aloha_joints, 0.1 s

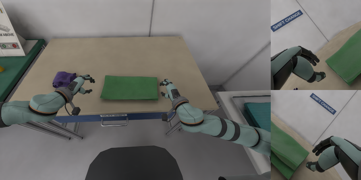R joints 20 57 -49 138 -9 -72 106, 434 -156 186, 61 21 -76, 77 4 64, 29, tips 13 19 104, 17 60 105, 3 60 105. L joints 47 83 -67 138 1 -50 116, 448 188 214, 44 -31 -84, -83 23 -51, 29, tips 13 -18 104, 18 -60 105, 4 -60 105. Torso joints 238. Base. Head -3 49. Camera 136 -4 631, 56 -3 -83, -5 -100 1
[0.819, 1.454, -1.174, 2.412, 0.009, -0.865, 2.032, 0.37, 0.013, -0.018, 0.104, 0.018, -0.060, 0.105, 0.004, -0.060, 0.105, 0.357, 0.994, -0.863, 2.411, -0.158, -1.251, 1.850, 0.36, 0.013, 0.019, 0.104, 0.017, 0.060, 0.105, 0.003, 0.060, 0.105, 0.238, 0.000, 0.000, 0.000, -0.051, 0.849]

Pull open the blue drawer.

[0.903, 1.495, -1.195, 2.419, 0.167, -0.850, 1.967, 0.36, 0.013, -0.018, 0.104, 0.017, -0.061, 0.105, 0.004, -0.060, 0.105, 0.470, 1.052, -0.808, 2.398, 0.129, -1.269, 1.797, 0.35, 0.013, 0.019, 0.104, 0.017, 0.061, 0.105, 0.003, 0.060, 0.105, 0.238, 0.000, 0.000, 0.000, -0.052, 0.852]
